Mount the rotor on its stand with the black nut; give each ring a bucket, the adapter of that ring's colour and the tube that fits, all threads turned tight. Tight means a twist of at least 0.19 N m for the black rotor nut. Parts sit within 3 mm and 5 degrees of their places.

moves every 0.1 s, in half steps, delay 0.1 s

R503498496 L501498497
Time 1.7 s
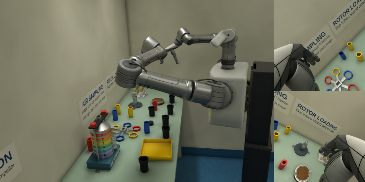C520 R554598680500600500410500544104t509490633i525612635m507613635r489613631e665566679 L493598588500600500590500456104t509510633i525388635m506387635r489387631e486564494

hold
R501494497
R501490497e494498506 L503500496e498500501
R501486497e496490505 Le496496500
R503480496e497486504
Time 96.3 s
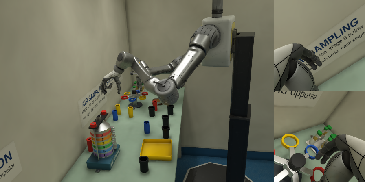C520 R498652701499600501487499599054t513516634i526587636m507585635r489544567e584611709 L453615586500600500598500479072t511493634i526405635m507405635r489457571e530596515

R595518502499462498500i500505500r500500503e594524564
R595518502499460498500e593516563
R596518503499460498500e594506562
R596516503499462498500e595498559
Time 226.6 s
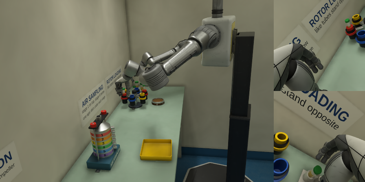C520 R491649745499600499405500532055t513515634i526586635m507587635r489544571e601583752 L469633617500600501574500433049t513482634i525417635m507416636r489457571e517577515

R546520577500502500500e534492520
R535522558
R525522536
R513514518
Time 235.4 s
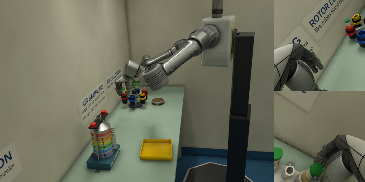C520 R488661777500600500407500536030t515527634i526573636m506573635r489543571e594582749 L469633617500600501574500433049t513482634i525417635m507416636r489457571e517577515

R503496498t501516495i499492497m500493497r500500497
R503480498t501516495i499489497m500491497r500500497
R503460498t501516496r500500497
R503436498t501516496i499490498r500500497
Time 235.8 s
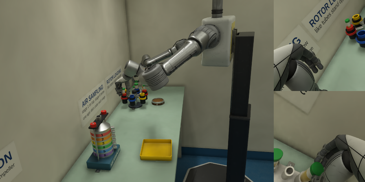C520 R488659777500600500407500536027t515530633i526573635m506572634r489544567e595581750 L469633617500600501574500433049t513482634i525417635m507416636r489457571e517577515

R503418498t501516496r500501497e506456527
R499402489t501517496r500501497e504444528
R495398475499498498500t501517496r500501497
R486408451499496498500t501517496m500493498r500501497
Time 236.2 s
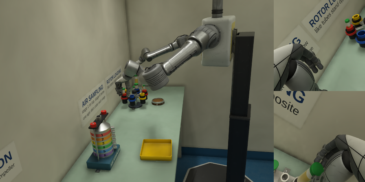C520 R488642776499600500407499536027t515529634i526572635m507571634r489544563e598573756 L469633617500600500574500433049t513482634i525417635m507416636r489457571e517577515

R480424428t501517495
R474448409500496500500t501517495r500501499
R472468401499496498500t501517495r500501499
R471480395499496498500t501517495
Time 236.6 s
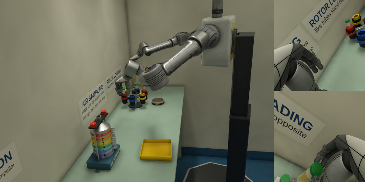C520 R483629760500600500406500534027t515529634i526572635m507572635r489546561e597567757 L469633617500600500574500433049t513482634i525417635m507416636r489457571e517577515

R472484394500496500500t501517495e458504473
R477490394498496501500t501516495
R481490393498496501500t501516495
R488488392500496500500t501516495
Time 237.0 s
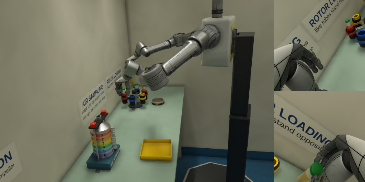C520 R477626739500600500405500531027t515529634i526572635m507572635r489546560e590568753 L469633617500600501574500433049t513482634i525417635m507416636r489457571e517577515

R491488390500494500500t501517496
R498490391t501516496e463508468
R501490392500496500500t501516496e463506468
R506490393500496500500t501517495e464508465
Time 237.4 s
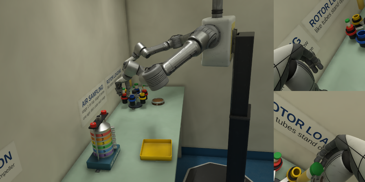C520 R475624716500600500404500528027t515529634i526572635m507572635r489546560e583571747 L469633617500600501574500433049t513482634i525417635m507416636r489457571e517577515

R510490391499496498500t501517495e465512462
R513492392497496499500t501517495e466514460
R515500395500496500500t501517495e467518457
R514512407500496500500t501516495e471520457
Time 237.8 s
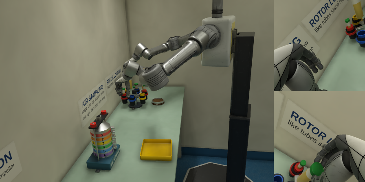C520 R477623693500600500403500526027t515529634i526572635m507572635r489546560e576573740 L469633617500600501574500433049t513482634i525417635m507416636r489457571e517577515

R512522424t501516495e476522461
R508528454t501516496e486520471
R506528478t501516496
R503516494t501516496
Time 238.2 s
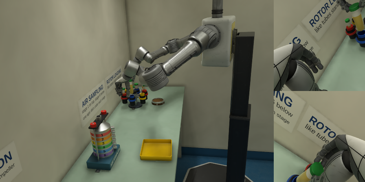C520 R478628680500600500403500525027t515529634i526572635m507572635r489546560e572577732 L469633617500600501574500433049t513482634i525417635m507416636r489457571e517577515

Rt501517496
Rt501517496
Rt501517496
Rt501517495
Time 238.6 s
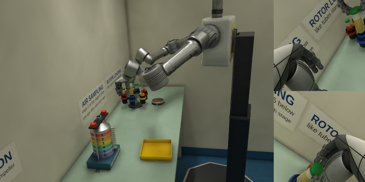C520 R478629679500600500403500524027t515529634i526572635m507572635r489546560e572579731 L469633617500600501574500433049t513482634i525417635m507416636r489457571e517577516

Rt501517495
R504498503t501517495
R505498504t501517495
Rt501516495
Rt501516495
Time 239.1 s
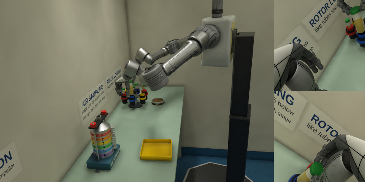C520 R478629680500600500403500524027t515529634i526572635m507572635r489546560e572579732 L469633617500600501574500433049t513482634i525417635m507416636r489457571e517577515

Rt501517495
Rt501517496
R501498502t501517496
R499500503t501516495
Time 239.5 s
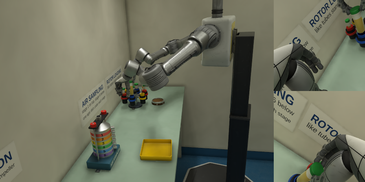C520 R478629680500600500403500524027t515529634i526572635m507572635r489546560e572579732 L469633617500600501574500433049t513482634i525417635m507416636r489457571e517577515

R499502503t501517495
R501502502t501517495
R503504501t501516495
R504510503t501516495m500492497
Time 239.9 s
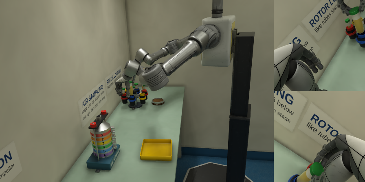C520 R478630680500600500403500524027t515529634i526572635m507572635r489546560e572579731 L469633617500600501574500433049t513482634i525417635m507416636r489457571e517577515

R505520502t501516496
R505528502t501517496
R504536500t501517496
R503542498501500502500t501517496
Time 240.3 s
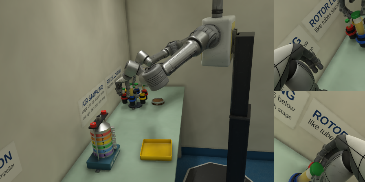C520 R478635680501600500403501525027t515529634i526572635m507571635r489546560e573581731 L469633617500600501574500433049t513482634i525417635m507416636r489457571e517577515

R506546499502500503500t501517495
R506546499t501517495
R505540502500500504500t501517495e504518491
R504536500t501517495
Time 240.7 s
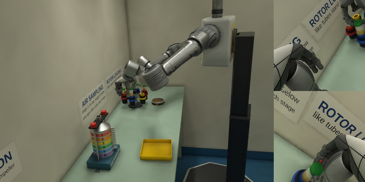C520 R478645680499600501403499524027t515529634i526572635m507572635r489546560e574587728 L469633617500600501574500433049t513482634i525417635m507416636r489457571e517577515

R504524500501500502500t501517495
Rt501517495
Rt501517495
Rt501517496
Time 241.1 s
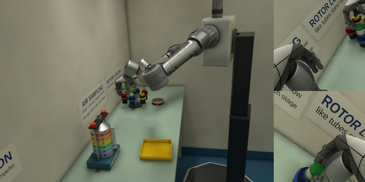C520 R478649679498600501403498524027t515529634i526572635m507571635r489546560e575589727 L469633617500600501574500433049t513482634i525417635m507416636r489457571e517577515

Rt501517496
Rt501508498i499495499m500496499
R503498501t500500499i500500501m500499500
R503496501t500499500i500501500m500501500
R503494501
R503484501t500501500i500501499m500501500
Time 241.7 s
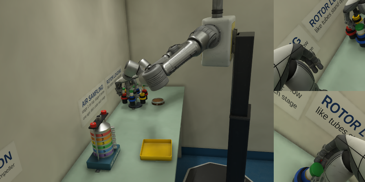C520 R478649679498600501403498524030t515527634i526573636m507572635r489546560e575589727 L469633617500600501574500433049t513482634i525417635m507416636r489457571e517577516

R504470503t500500499i500502500m500501500
R504456516t499496500i500505500m500506500r500500501
R504450539t498491500i500508500m500509500r500498505
R506458568i500508500m500509500r500499506
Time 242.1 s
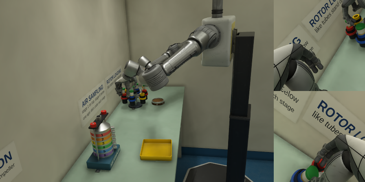C520 R478642681498600501403498524036t514525634i526577635m507576635r489546561e575587729 L469633617500600501574500433049t513482634i525417635m507416636r489457571e517577515

R509472589r500499506e527468552
R509488603r500499506e531472551
R508496608r500499505e534476548
R508502608499500498500
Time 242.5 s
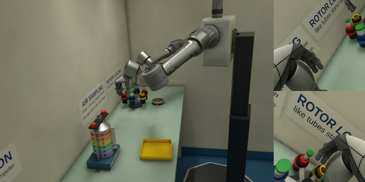C520 R479638700498600501403498524049t513518634i526583635m507583635r489544569e580581739 L469633617500600501574500433049t513482634i525417635m507416636r489457571e517577516

R510504607
R509504605
R509504605
R510506607500500500500e524478526
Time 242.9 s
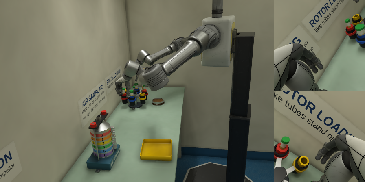C520 R481639722499600501403499524050t513518634i526583635m507584635r489544571e588577748 L469633617500600501574500433049t513482634i525417635m507416636r489457571e517577515

R510512607e519480521
R509522601e511490512
R508542592500500500500
R507556574
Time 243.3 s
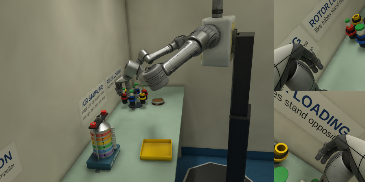C520 R482643743500600500403500524050t513518634i526583635m507584635r489544571e593574753 L469633617500600501574500433049t513482634i525417635m507416636r489457571e517577515

R504564548500500500500
R505558525
R503544510
R504526503
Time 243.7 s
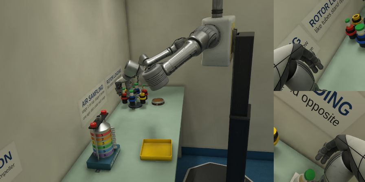C520 R483656753500600500403500524050t513518634i526583635m507584635r489544571e593578750 L469633617500600501574500433049t513482634i525417635m507416636r489457571e518577515

hold
hold
hold
hold
hold
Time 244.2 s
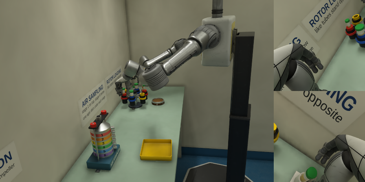C520 R482658753500600500403500524050t513518634i526583635m507584635r489544571e592580749 L469633617500600501574500433049t513482634i525417635m507416636r489457571e517577515

R503498496
hold
hold
hold
R503514501t501503500i500497500m500497500
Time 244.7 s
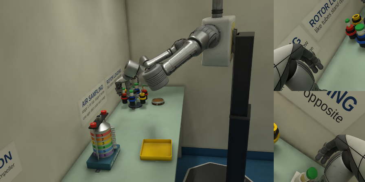C520 R482658752500600500403500524050t513518634i526583635m507584635r489544571e592580749 L469633617500600501574500433049t513482634i525417635m507416636r489457571e517577515

R504528500t501507500i500493500m500493500
R504530500t502510500i500490500m500490500
R502520499t502511500i500489500m500489500
R503508501t502510500i500489500m500489500
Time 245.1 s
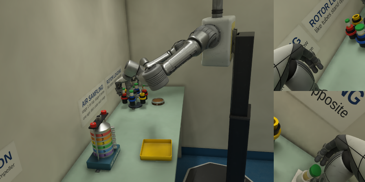C520 R483663753500600500403500524034t514526634i526575635m507575635r489544571e592583747 L469633617500600501574500433049t513482634i525417635m507416636r489457571e517577515

R504502500t501508500i500495500m500495500
Rt500498500i499499500
Rt500505499i499497499m499498499
Rt501512496i498493497m499495497r500500497
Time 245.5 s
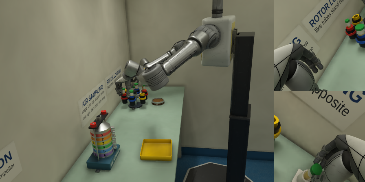C520 R483664753500600500403500524024t515529634i526570636m507569635r489544571e592584746 L469633617500600501574500433049t513482634i525417635m507416636r489457571e518577515

R502496499t501518495i499491497m499493497
R502480499t501517495r500500497
R502458499t501517495i499489498m500493498r500500497
R503432498t501516495r500500497e500458525
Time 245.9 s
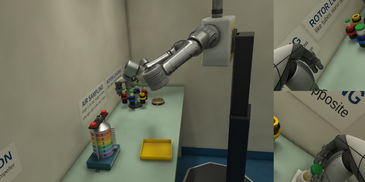C520 R482662753500600500403500524021t516532634i526569635m506568634r489544568e592583747 L469633617500600501574500433049t513482634i525417635m507416636r489457571e517577515

R502414495t501516495i498489497r500500497
R490410469t501516495r500501497
R477418439t501516495r500501497
R467430417t501517495i498490497r500501497
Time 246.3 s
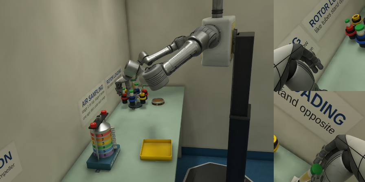C520 R481646749499600500403499524020t515531634i526569636m506567635r489545564e593575752 L469633617500600500574500433049t513482634i525417635m507416636r489457571e517577515

R463436410t501517495
R462442404499498498500t500517495r500501498e448480469
R465450405t500517495e444480465
R467462413t500517495r500501499e446488461
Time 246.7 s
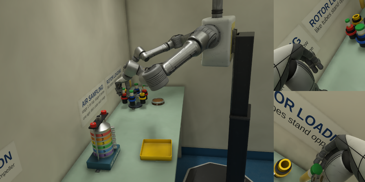C520 R473633730500600500403500523021t515531634i526569636m506567635r489546561e585571749 L469633617500600501574500433049t513482634i525417635m507416636r489457571e517577515

R471480424t500517495e454500459
R480502449t500517495e467506466
R491516473t500517495e481514474
R500514491t500517495e492512486
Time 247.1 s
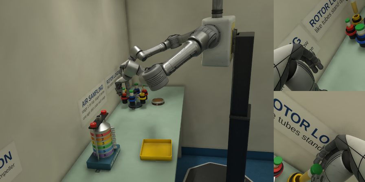C520 R467631717501600500403501523021t515531634i526569636m506567635r489546560e577569742 L469633617500600501574500433049t513482634i525417635m507416636r489457571e517577515

R503506498t500517495
Rt500517495
Rt500517495
Rt500517495
R501502502t499517495
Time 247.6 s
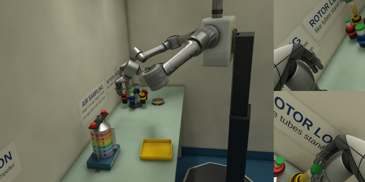C520 R467632716500600500403500523021t515531634i526569636m506567635r489546560e576571741 L469633617500600501574500433049t513482634i525417635m507416636r489457571e517577515

R499506503t499517495
R499510503t499517495m500494498
R503514501t499517495
R504522500t499517495
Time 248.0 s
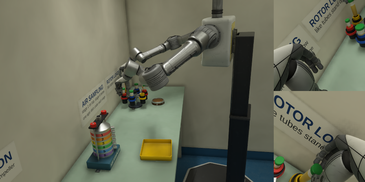C520 R466634716501600500403501523021t515531634i526569636m506567635r489546560e575572740 L469633617500600501574500433049t513482634i525417635m507416636r489457571e517577515

R505532502501500502500t499517495
R505540502t499517495
R507544501t499517495
R506546503499500503500t499517495
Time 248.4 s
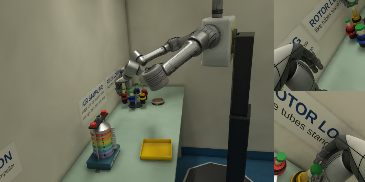C520 R467640716500600500403500523021t515531634i526569636m506567635r489546560e576576738 L469633617500600501574500433049t513482634i525417635m507416636r489457571e517577515

R507546501t499517495
R507540501499500503500t499517495
R505530502t498517495
R505516504t498517495
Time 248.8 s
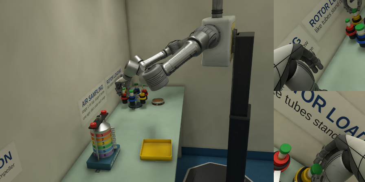C520 R467650716499600500403499523021t515531634i526569636m506567635r489546560e577581736 L469633617500600501574500433049t513482634i525417635m507416636r489457571e517577515

Rt498517495
R504498500t498517495
Rt498517495
Rt498513497i499492498m500496499
Rt499504499i500497499m500498499
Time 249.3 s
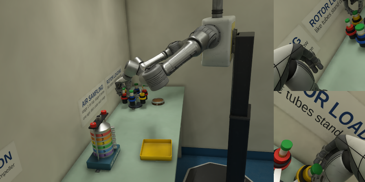C520 R467652716499600500403499523021t515531634i526569636m506567635r489546560e577583735 L469633617500600501574500433049t513482634i525417635m507416636r489457571e517577515

R503496501t500499500i500501500m500501500
R503494501
R503490501i499501500m500501500e496488500
R504478503t500499500i500501500m500501500
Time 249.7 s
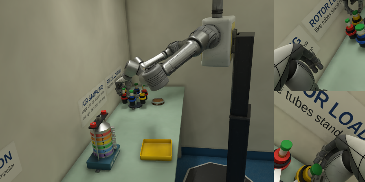C520 R467652716499600500403499523024t515529634i526570636m506568635r489546560e577583735 L469633617500600501574500433049t513482634i525417635m507416636r489457571e517577515

R505466509t500497500i500503500m500503500
R512468534t499493500i500508500m500509500r500499503
R521476562500498500500t498491500i500510500m500511500r500498506
R527488586t498490500i500510500m500511500r500498508
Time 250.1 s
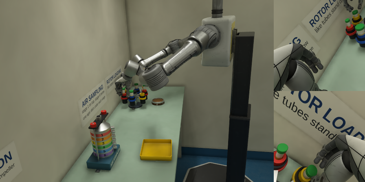C520 R468647719498600500403498523031t515526634i526574636m507572635r489546561e578579738 L469633617500600501574500433049t513482634i525417635m507416636r489457571e517577515

R532498597t499494500r500498507
R535506599500498500500t500498500r500499505e530482533
R541506597e529480534
R548506593
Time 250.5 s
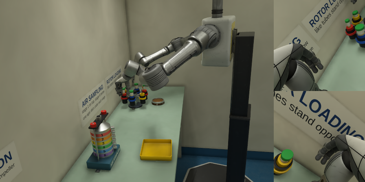C520 R474646738499600500402499522050t513518634i526584636m507583635r489543570e586576747 L469633617500600501574500433049t513482634i525417635m507416636r489457571e517577515

R557506589500498500500r500500501
R566506585
R572508579
R576512570499498498500
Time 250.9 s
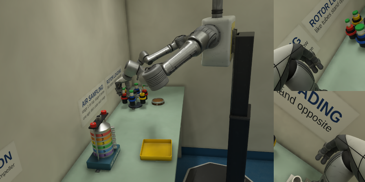C520 R484648756499600500402499520049t513518634i526584636m507583635r489543571e596573755 L469633617500600501574500433049t513482634i525417635m507416636r489457571e517577515

R577518567501498497500
R565526555e538494518
R551536542
R530534525
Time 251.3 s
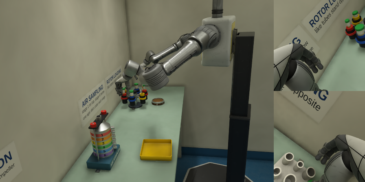C520 R499652770499600500402499519049t513518634i526584636m507583635r489543571e608571761 L469633617500600501574500433049t513482634i525417635m507416636r489457571e517577515

R517530509
R504516500
hold
hold
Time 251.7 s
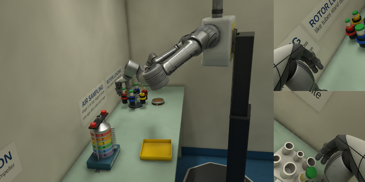C520 R503658774500600500402500519049t513518634i526584636m507583635r489543571e610573761 L469633617500600500574500433049t513482634i525417635m507416636r489457571e517577515

R503496498
R503500498t500502500i500497499m500498500
R503512498t501505500i500494499m500495500
R503526496t501508500i500491500m500492500
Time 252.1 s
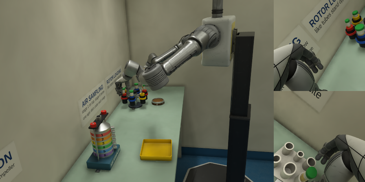C520 R503658774500600500402500519049t513519634i526583636m507583635r489543571e610573761 L469633617500600501574500433049t513482634i525417635m507416636r489457571e517577515

R503528496t502510500i500490500m500490500
R503520498t502510500i500489500m500489500
R502508499500498500500t502509500i500495500m500495500
Rt500502500i500495500m500495500
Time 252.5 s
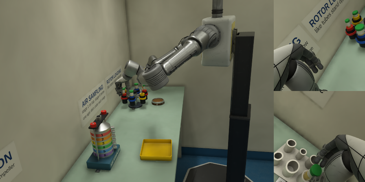C520 R503663773500600500402500519027t515529634i526571635m507572635r489543571e609577759 L469633617500600500574500433049t513482634i525417635m507416636r489457571e517577515

R502498499500500500500t500501499i499498499m500499499
Rt500508497i499494498m500495498r500500497
Rt501517495i498493498m500494497
R503496498t501517495i499493498m500494497r500500497
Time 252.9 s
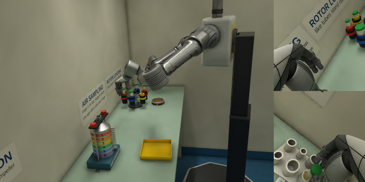C520 R503664774500600500402500519023t515530634i526569635m506568635r489543571e608577759 L469633617500600501574500433049t513482634i525417635m507416636r489457571e517577515

R503480498t501517495i498491497m500493497r500500497
R503458498t501516495i499490497m500492497r500500497
R502428499t501516496r500500497
R503410494t501516496r500501497
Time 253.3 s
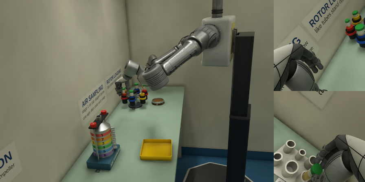C520 R503660774500600500402500519021t516532633i526569635m507568634r489543566e610575760 L469633617500600500574500433049t513482634i525417635m507416636r489457571e517577515

R501398477t501516496r500501497e508440523
R500400454499498498500t501516495r500501497
R498414428499496498500t501517495r500501497
R498430407499496498500t501517495
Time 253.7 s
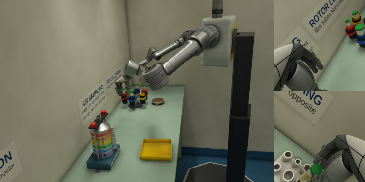C520 R503641769500600500402500519021t515532634i526569635m507568635r489544563e613564765 L469633617500600500574500433049t513482634i525417635m507416636r489457571e517577515

R497446394500496500500t501516495r500501499
R498456391500496500500t501516495r500502499
R498462386499494498500t501516495
R498464386t501516495e466498489
